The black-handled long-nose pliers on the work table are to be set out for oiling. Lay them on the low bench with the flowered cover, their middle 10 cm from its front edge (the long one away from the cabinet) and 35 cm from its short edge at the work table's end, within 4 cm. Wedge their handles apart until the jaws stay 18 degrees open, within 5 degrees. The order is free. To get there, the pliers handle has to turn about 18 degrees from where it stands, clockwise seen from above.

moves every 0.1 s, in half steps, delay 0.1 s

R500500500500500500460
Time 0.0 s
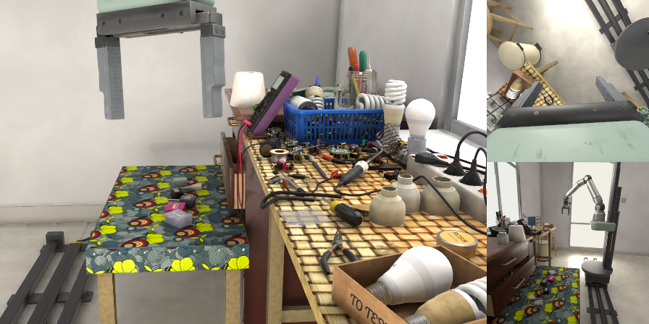C516 R481526376505599484412512545110e407418409

R511508507496496502460
R530524517488492503460
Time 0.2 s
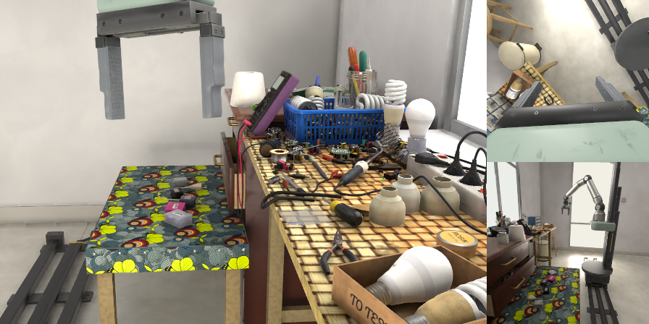C516 R482526376505598483411512544078e408418410

R551540532479488504490
R564550541473484505500
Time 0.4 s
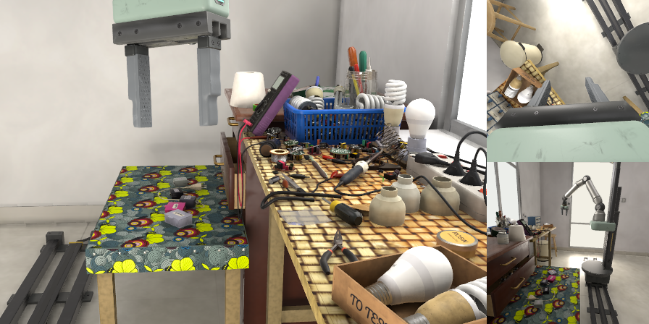C516 R486529379504597478410513541068e410419410

R572554544471480505500
R573556546471480507500
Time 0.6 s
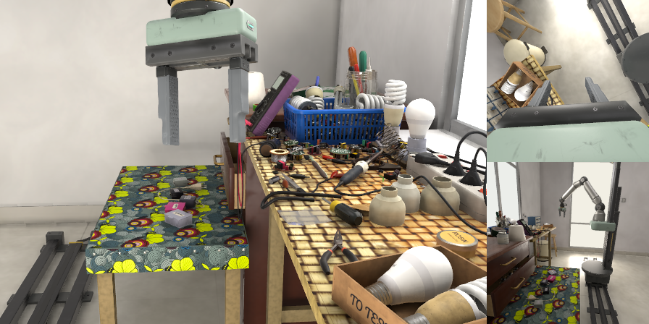C516 R495537385504594466406515531068e422426417

R573556546469482509500
R573556546469482509500
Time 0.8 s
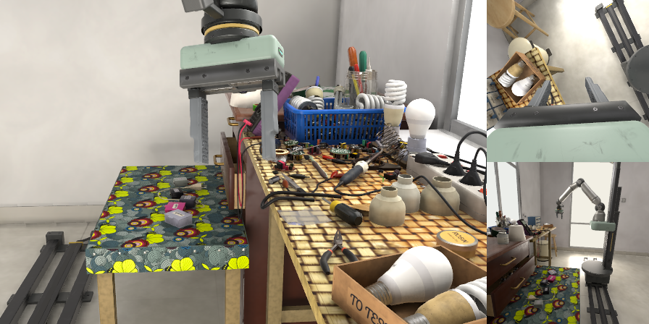C516 R501541388504591458404515524068e427430420

R573554546469482511500
R573554546471482511500
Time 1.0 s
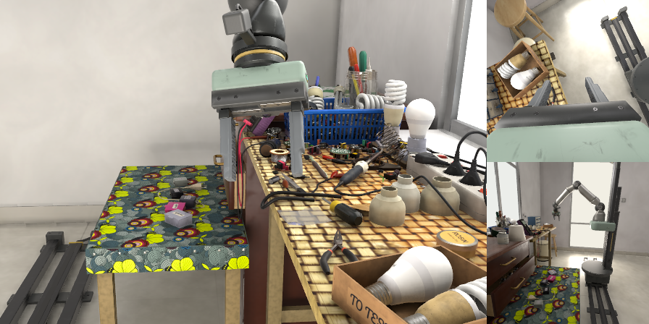C516 R512549395503584445402513514068e440443431

R573556548470484513500
R573554546470484513500
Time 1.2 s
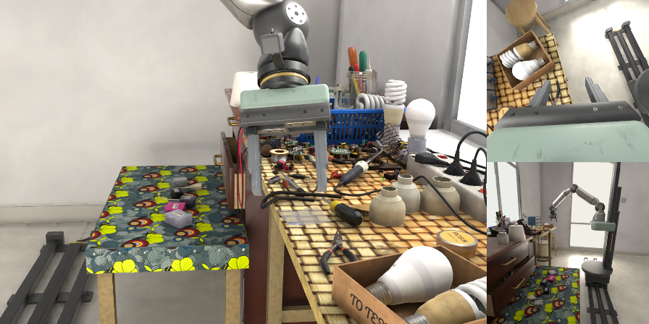C516 R518554399503579439401510508068e443448434

R570552544470484513500
R562546539474488513500
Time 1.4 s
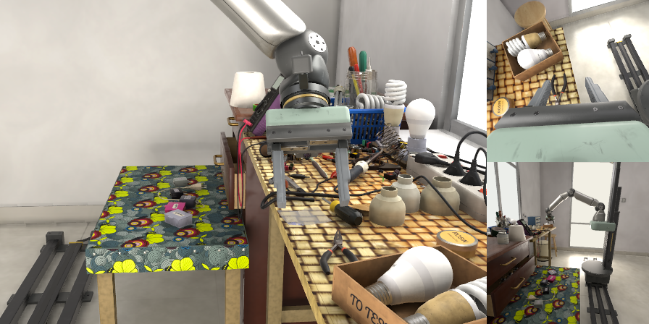C516 R526560404503572431400505501068e450461441

R543532527483492508500
hold
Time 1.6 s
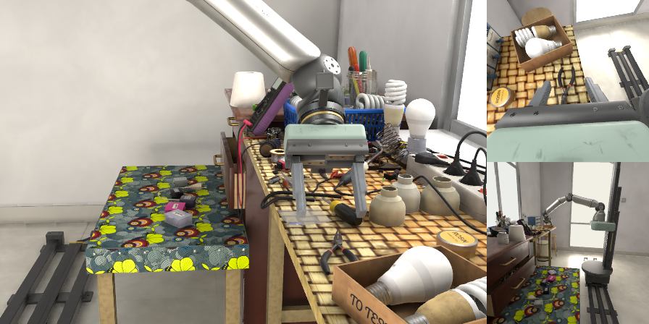C516 R533565409502565424400500497068e455479447

R502498500
hold
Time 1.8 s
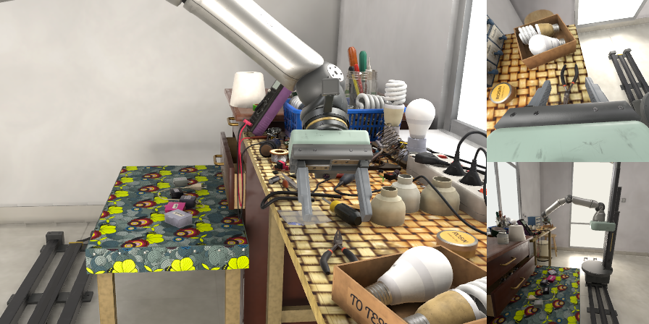C516 R533565409503564423400500496068e455480447

R500500500500500500500
R499506488
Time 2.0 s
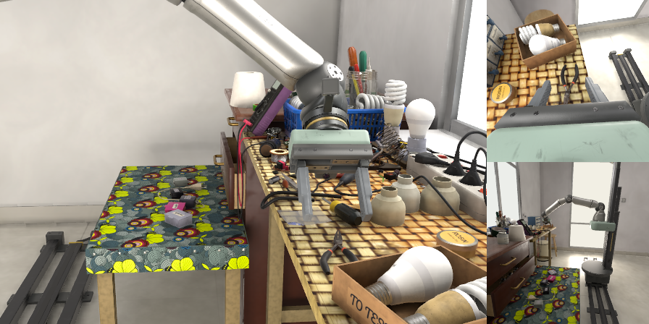C516 R533565409503564424400500496068e455480447

R499514472
R496520459
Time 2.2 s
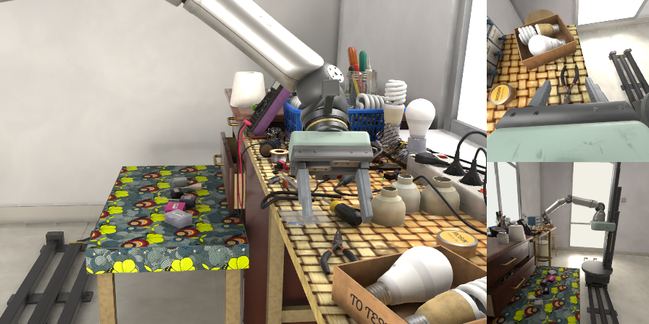C516 R533566406503564423400500496068e455480445

R495524453
R496526459
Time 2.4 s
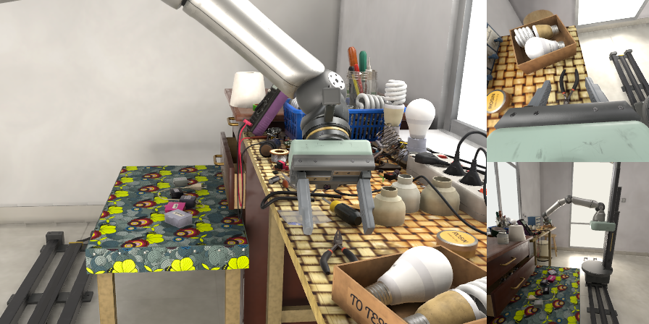C516 R533569401503564423400500496068e456481443

R499522472
R500518484
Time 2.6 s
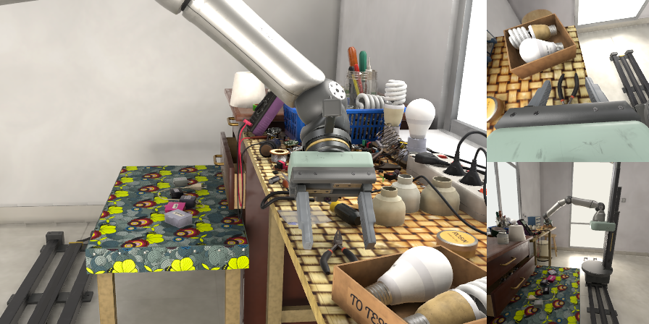C516 R532572397503564423400500496068e456483442

R501516490
R500514496
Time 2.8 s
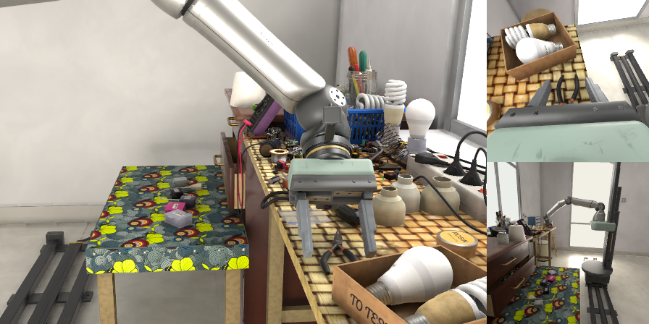C516 R532573396503564423400500496068e456484441

hold
R500500500
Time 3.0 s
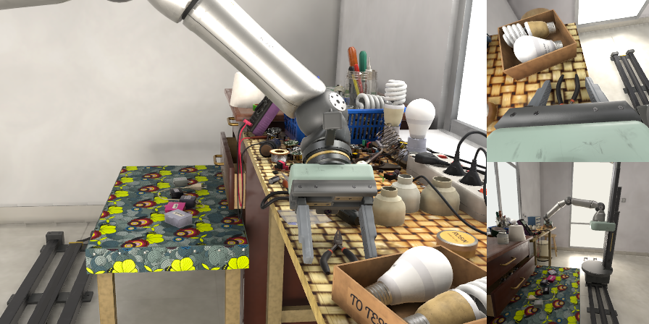C516 R532574396503564423400500496068e457485441

hold
R500500500500500500460
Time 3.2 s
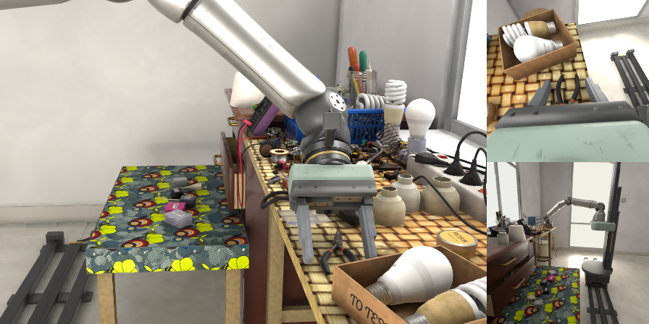C516 R532574396503564423400500496068e457485441

R500500500500500500460
R500500500500500500460
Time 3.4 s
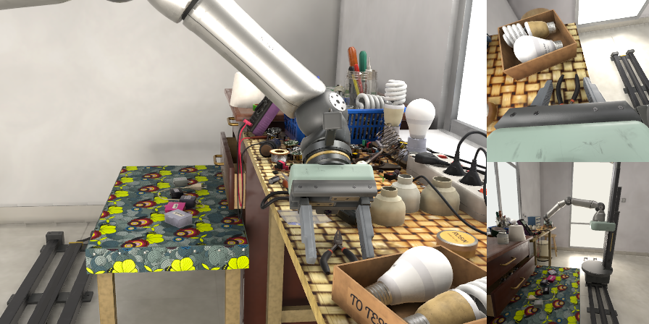C516 R532574396503564423400500496047e457485441

R500500500500500500490
R500500500500500500490
R500500500500500500490
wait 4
R500476500
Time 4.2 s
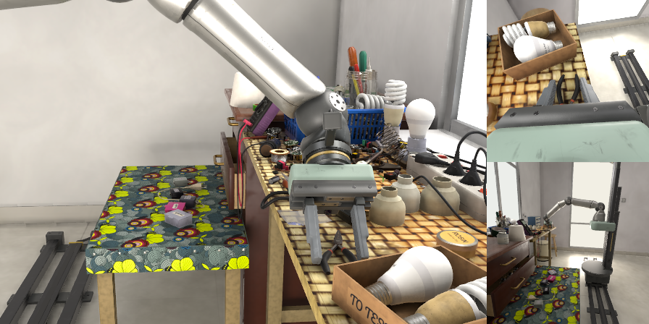C516 R532574396503564423400500496047e457485441

R496452502500498500500
R477444510500490500500
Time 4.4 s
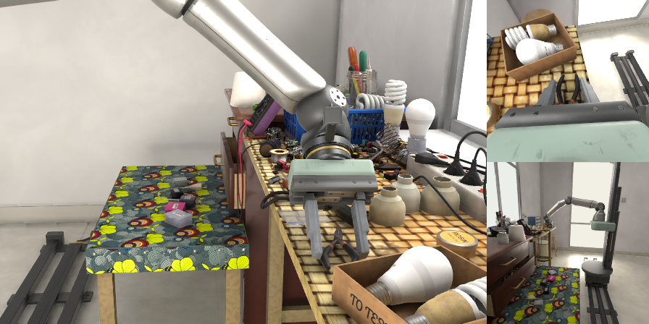C516 R532571396503564423400500496047e456483441

R454450517500480500500
R435458523500472500500
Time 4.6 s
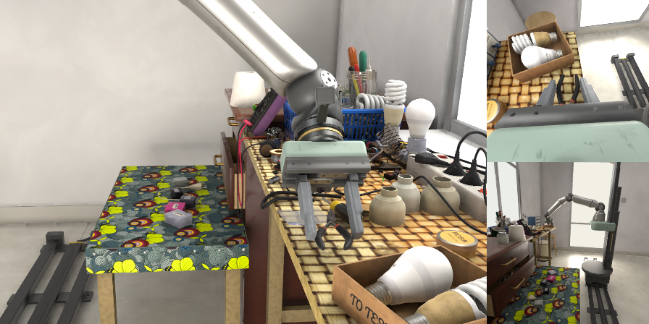C516 R529565397508564424400500490047e454475442

R425468524500468500500
R425474526500468502500
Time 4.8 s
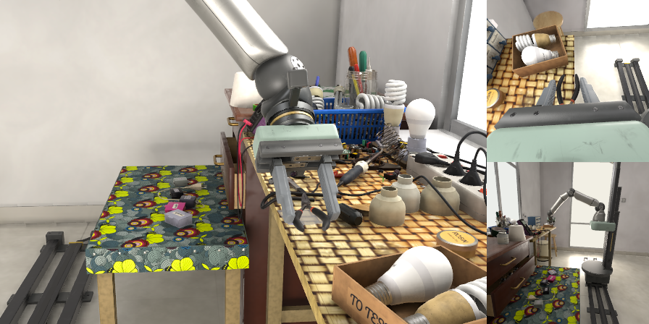C516 R521561400517564425402501479047e449462446

R431478523500472502500
R456488513500484502500
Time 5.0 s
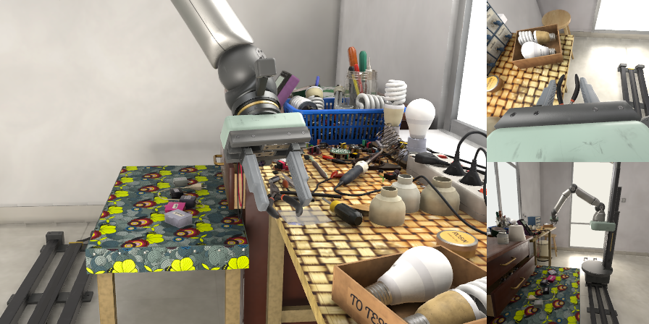C516 R513558403526564428406501467047e443452451

hold
hold
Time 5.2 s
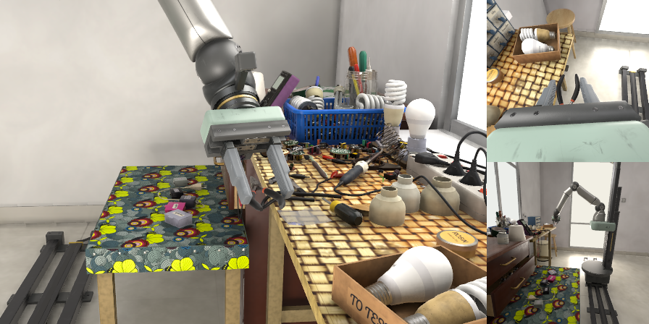C516 R510557404529564429407500462047e439447454

R500500500500500500500
hold
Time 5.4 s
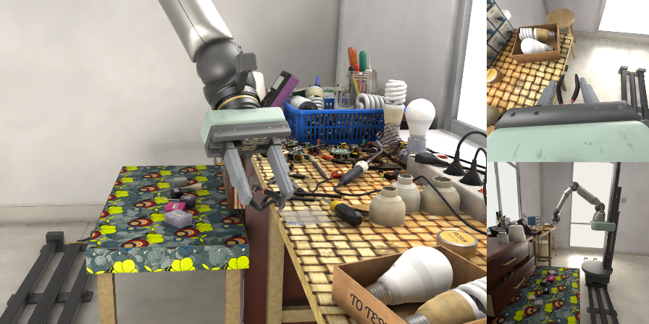C516 R510557404529564429407500462047e439447454

B500501500
B500507500
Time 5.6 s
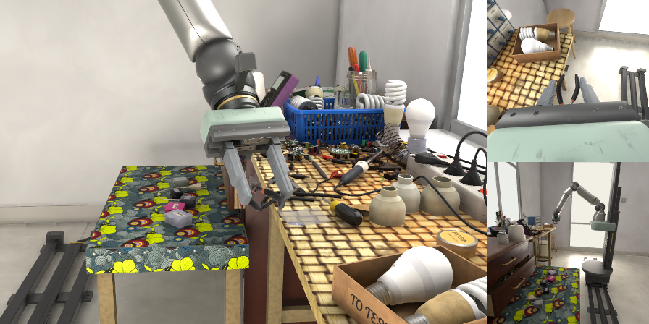C516 R510557404529564429407500462047e439447454

B500519500
B500533501
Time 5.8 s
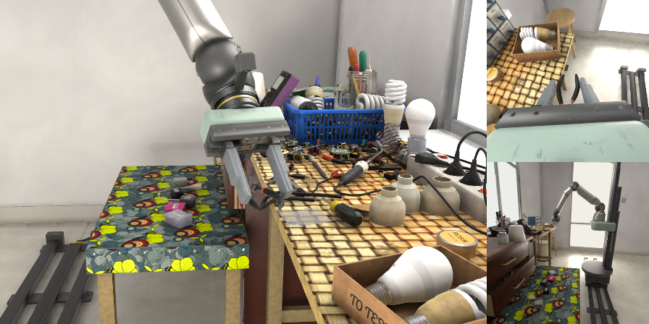C516 R509557407529564429407500462047e438447457

B500545501
B500554501
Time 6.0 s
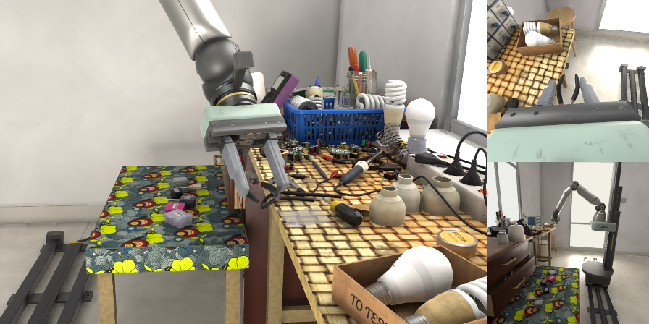C516 R508557417529564429407500462047e437447467

B500559501
B500560501
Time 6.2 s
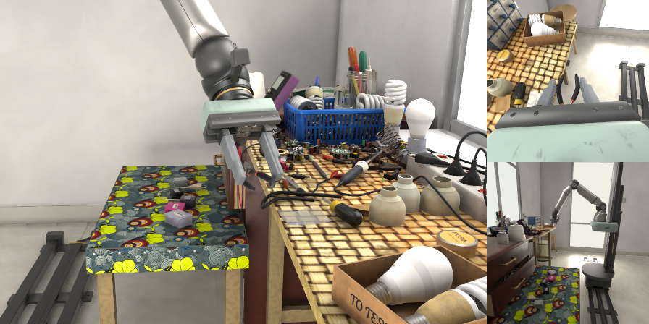C516 R507557431529564429408500462047e436447480

B500557501
R500500498 B501551501
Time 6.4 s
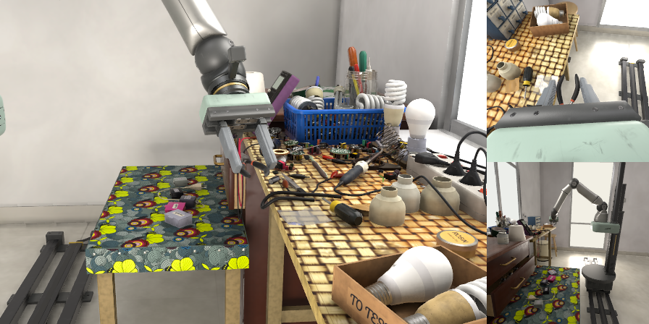C516 R506557441529564429408500462047e435447487

B501543500
B500532500
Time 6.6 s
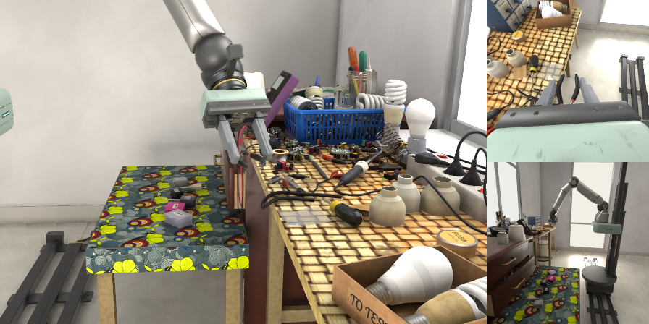C516 R505557454529564429408500462047e434447503

B500519500
hold
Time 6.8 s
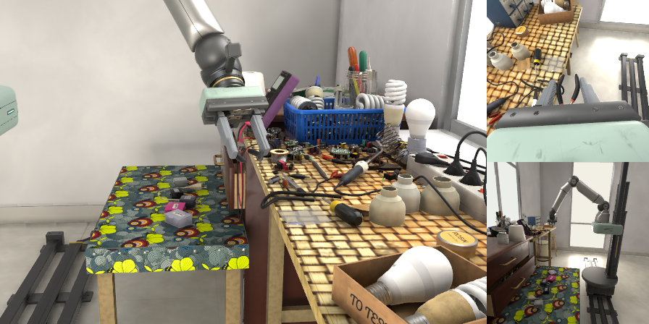C516 R504557459529564429408500462047e433447508

hold
hold
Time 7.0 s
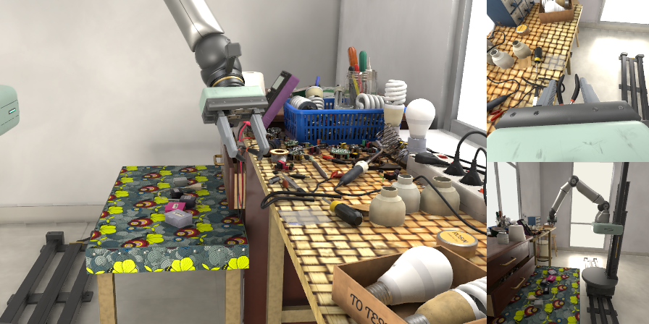C516 R504557459529564429408500462047e433447508

hold
hold
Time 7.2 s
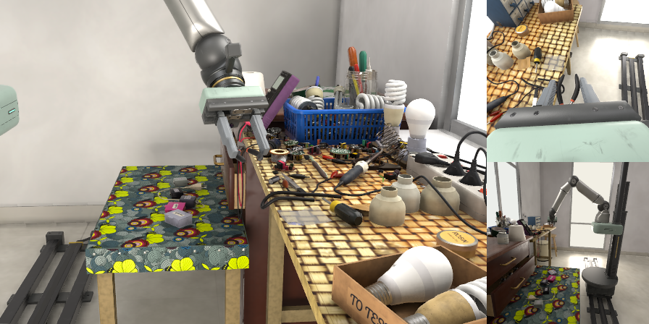C516 R504557458529564429408500462047e433447508

hold
Re498506522
Re492514551
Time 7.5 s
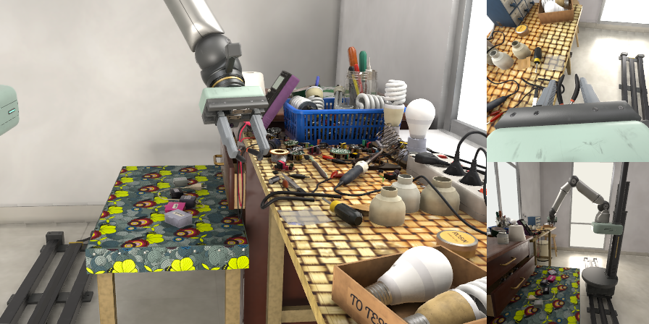C516 R504557458529564429408500462047e433447508

R500500502e489522565
Re489526565
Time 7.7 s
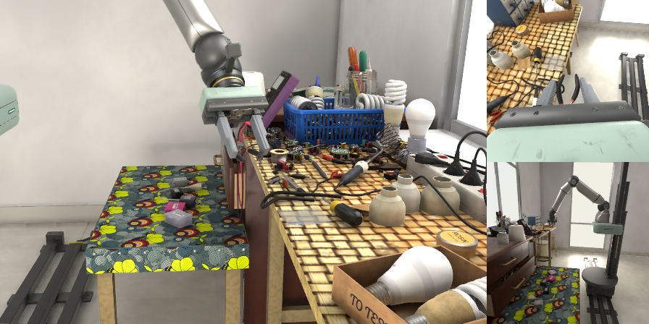C516 R504557459529564429408500462047e432448513

Re489528561
Re490530555
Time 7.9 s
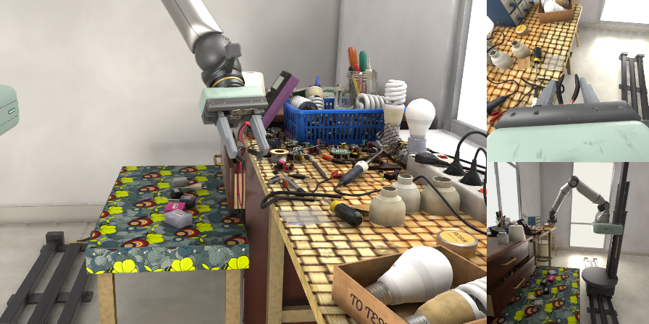C516 R504557458529564429408500462047e430453524

Re488532551
Re489530545
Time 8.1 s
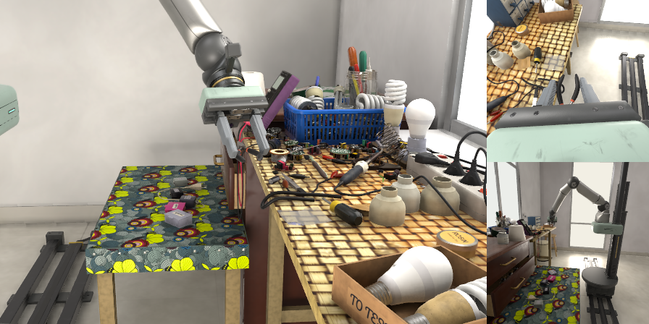C516 R504557459529564429408500462047e430454527

Re491530541
Re492532537
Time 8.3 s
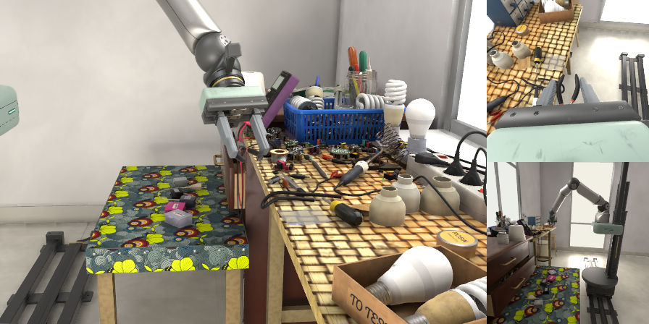C516 R504557459529564429408500462047e429458532

Re492532535
Re492530531
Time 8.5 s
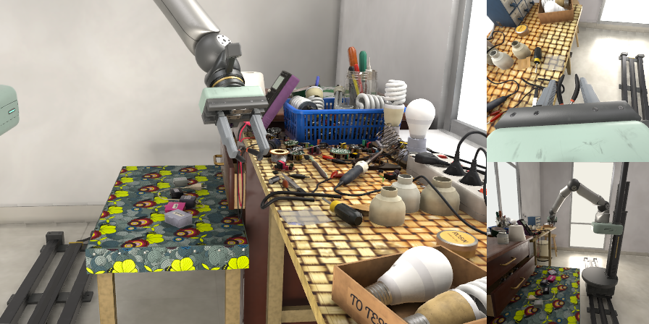C516 R504557459529564429408500462047e427463538

Re493532529
Re493532527
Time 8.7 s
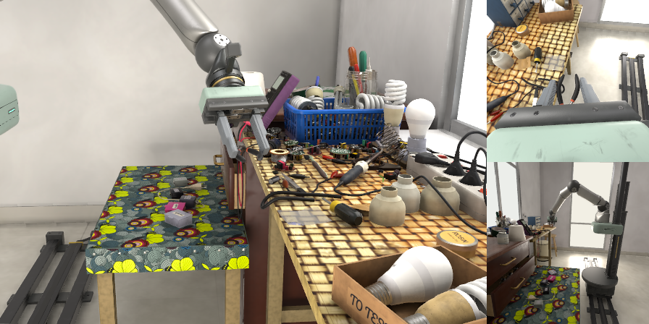C516 R504557458529564429408500462047e426466541

Re493532525
Re491532525
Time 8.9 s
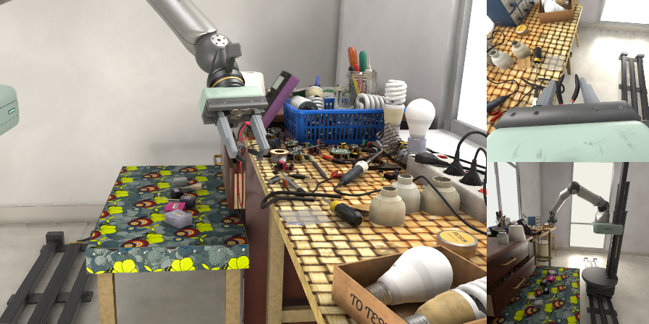C516 R504557458529564429408500462047e425469544

Re491534525
Re491534523
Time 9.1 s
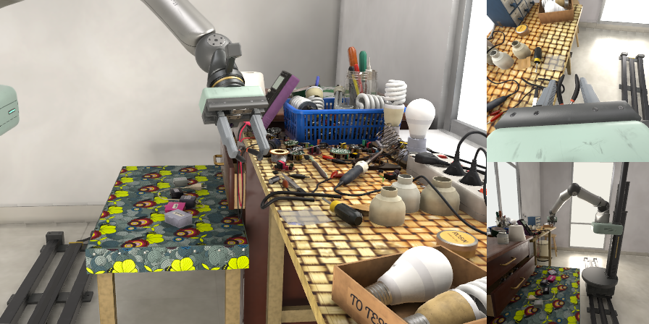C516 R504557459529564429408500462047e425471545

R490500515500494500500
R476498536502484502500
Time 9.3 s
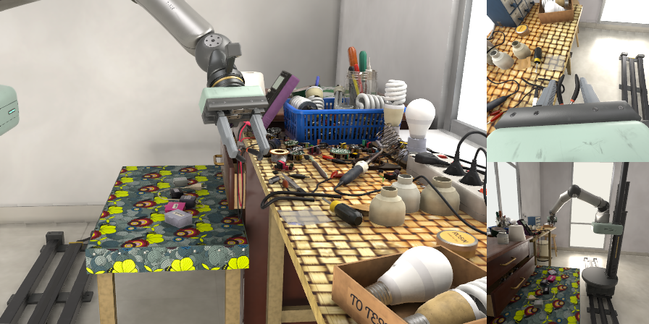C516 R503557460530564430408500460047e423475549

R463496558504474502500
R451498575504468502500
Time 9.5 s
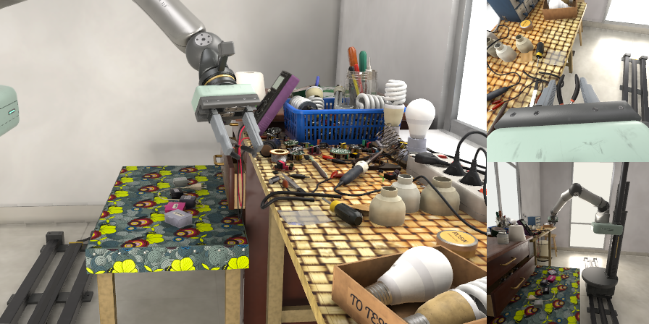C516 R501556464535565432411500454047e421472550

R446498582504464502500
R446500584504462504500
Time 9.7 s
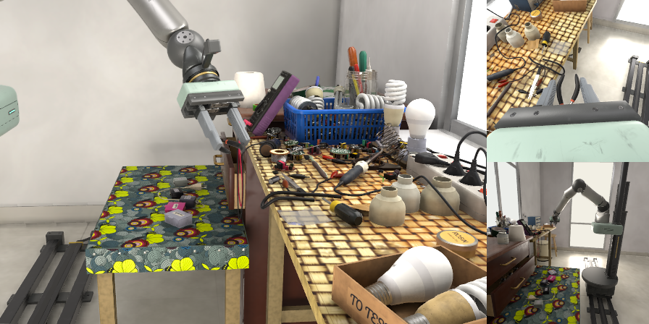C516 R495556473543566439418500443047e414466553

R448504585504462504500
R450508587504464502500
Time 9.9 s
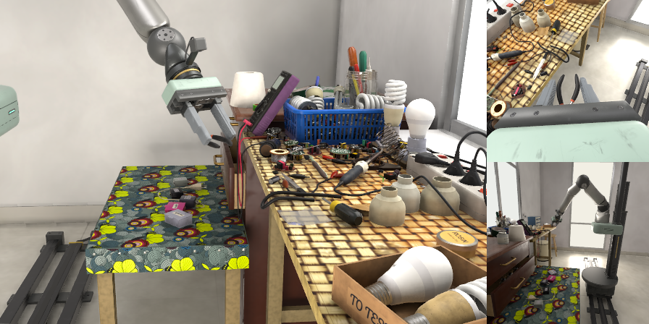C516 R489556482550568446428499431047e407459555

R454514585504464502500
R456522586502462502500e456480511
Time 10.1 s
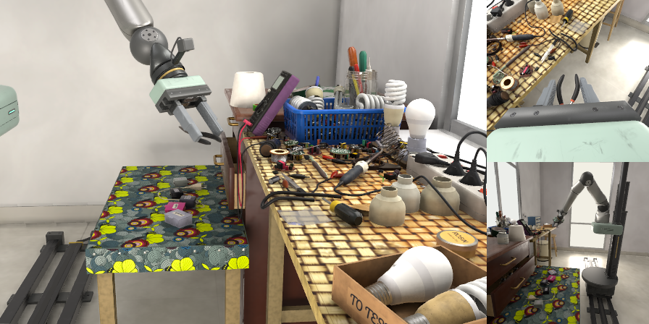C516 R484557492557569455438500422047e400455557

R460528586502462500500e462492516
R462532588500462500500e464504520
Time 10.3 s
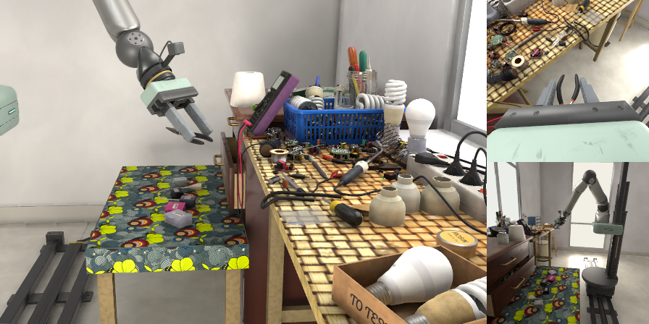C516 R479560501563569464450500413047e394453558

R464538588500462502500e467514522
R464540588500464500500e467520524
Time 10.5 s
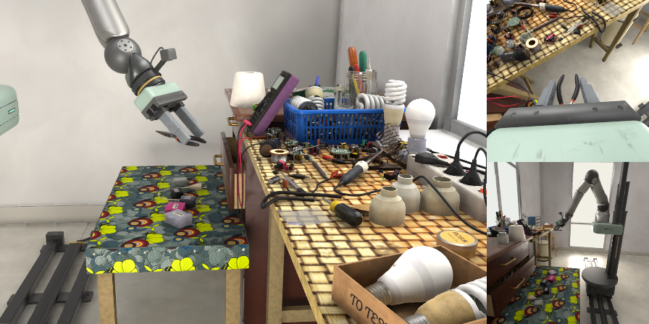C516 R474565514568569476467500406047e388454562

R466542589502462500500e469524525
R464542588502462500500e469528525
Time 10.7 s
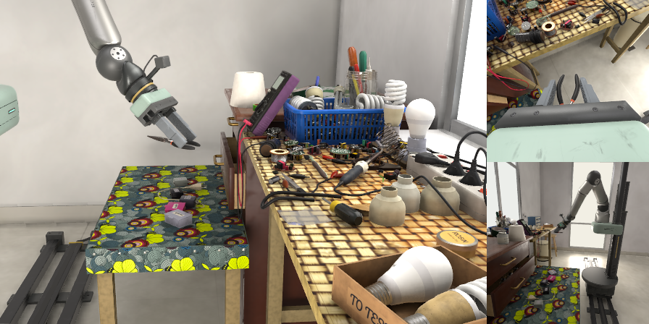C516 R470570524571569486481500402047e385457565

R464540588500462500500e471528523
R464540588500462500500e471530523
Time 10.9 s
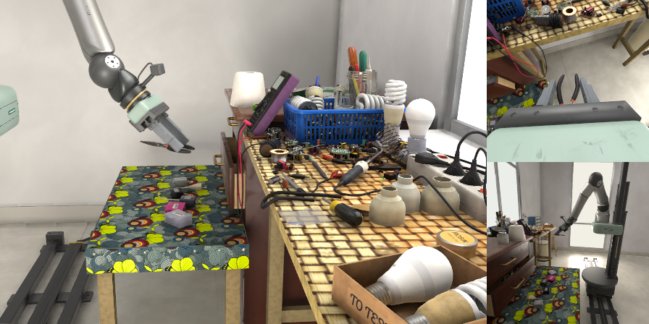C516 R467573531572569494491500400047e383459567

R464542588500462500500
R462542588500462500500
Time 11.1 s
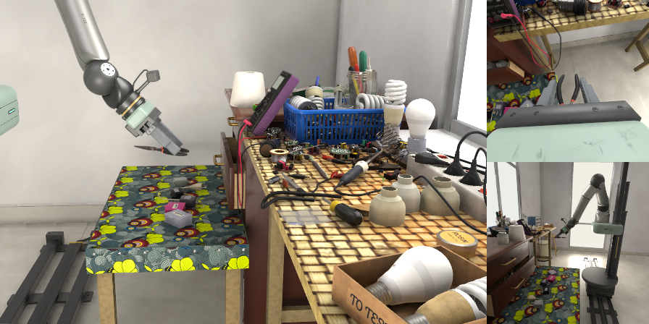C516 R463578541572569504506500400047e379462569

R462540590500462502500
R462540588502462502500
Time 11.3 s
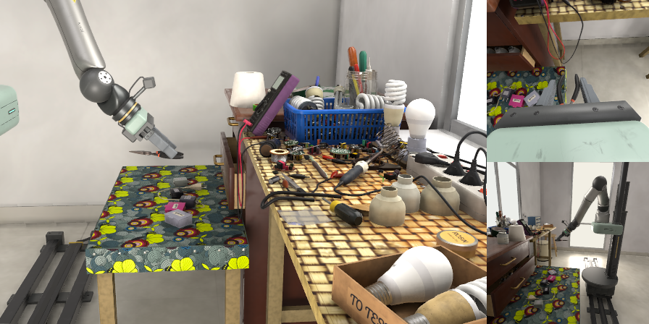C516 R458583553570570517524500403047e374468573

R460540588502462500500
R460540588500464500500
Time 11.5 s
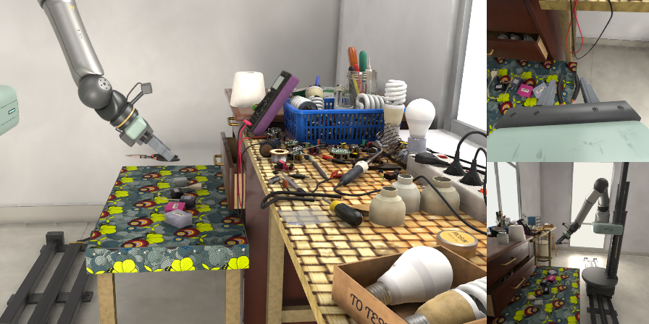C516 R453588563566570528538500408047e371473575

R460540588500462500500e481534512
R462542588500462500500e491534509
